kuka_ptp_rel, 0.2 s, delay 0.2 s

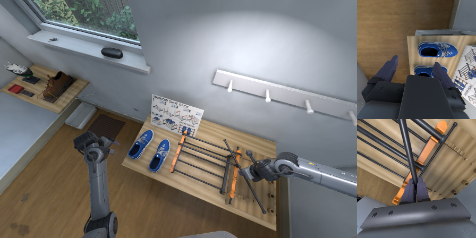R joints 57 87 -107 126 -44 -25 -78, 215 -383 1024, 2 7 -100, 24 -97 -6, 11. L joints 2 9 9 106 26 -111 19, 419 379 1070, 0 0 -100, 78 -62 0, 94. Torso joints 678. Base. Camera 222 -7 1791, 45 -5 -89, -12 -99 0

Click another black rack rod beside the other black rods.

R: PTP_REL {A1 1.29, A2 -6.29, A3 -0.16, A4 0.62, A5 -3.60, A6 -2.29, A7 -0.43}
R: GRIP(0.0)
